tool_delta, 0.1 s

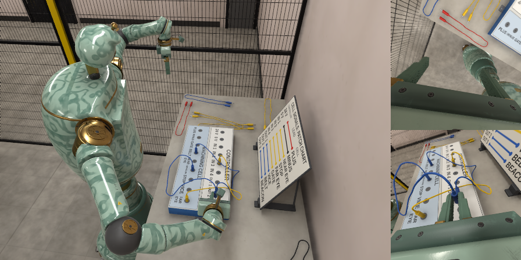R 56 898 619, 11 47 88, 99 1 -13, 12. L -163 699 1285, 0 100 0, 12 0 -99, 110. Base. Camera 1024, -2 67 74, 100 2 0

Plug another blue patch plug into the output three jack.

R481501512499500499489 L500500500
